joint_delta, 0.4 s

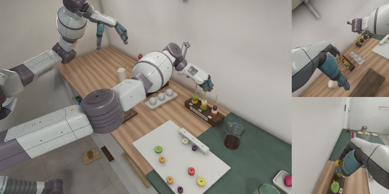R joints 127 2 -95 43 -129 86 -52, 1070 -14 179, 46 11 -88, 25 -97 1, 17, tips 23 31 153, 23 80 155, 9 56 79. L joints 113 50 -38 112 68 -112 45, 689 274 398, 0 0 -100, -100 0 0, 119, tips 21 14 152, 30 -130 154, 6 -130 154. Torso joints 364. Base. Camera 584 -700 756, 19 78 -60, 94 -32 -11

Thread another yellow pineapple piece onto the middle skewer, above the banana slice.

R509491503489505506492506t499496500i499507500m500498510 L500499500500500500500500 B500500500
